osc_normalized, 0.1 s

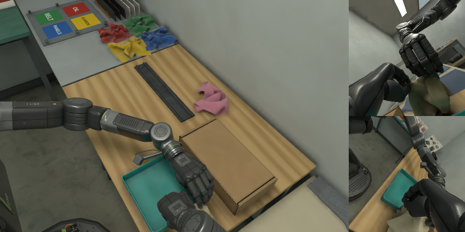R 417 -285 126, 7 6 -100, -1 100 6, 0, tips 15 52 120, 21 56 125, 3 57 125, -13 52 122, -28 54 110. L 508 -283 125, 0 -77 -64, 0 64 -77, 0, tips 16 -47 121, 21 -61 125, 4 -55 124, -13 -54 122, -28 -55 110. Base. Camera 286 -503 841, 35 55 -76, 84 -54 0

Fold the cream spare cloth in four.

[-0.001, 0.045, -0.015, 0.000, 0.000, 0.000, 1.00, 0.000, 0.000, 0.000, 0.000, 0.000, 0.000, 0.000, 0.000, 0.000, 0.000, 0.000, 0.000, 0.000, 0.000, 0.000, 0.000, 0.041, -0.015, 0.000, 0.000, 0.000, 1.00, 0.000, 0.000, 0.000, 0.000, 0.000, 0.000, 0.000, 0.000, 0.000, 0.000, 0.000, 0.000, 0.000, 0.000, 0.000, 0.000, 0.000, 0.000]
